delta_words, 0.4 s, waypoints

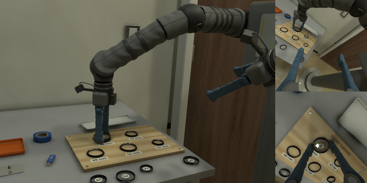R -107 398 922, 0 100 0, 16 0 99, 59. L 261 161 776, -40 49 78, 68 -41 60, 124. Camera 429, 1 25 97, 100 -5 0

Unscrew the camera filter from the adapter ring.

R up 1 open 15 L right 0
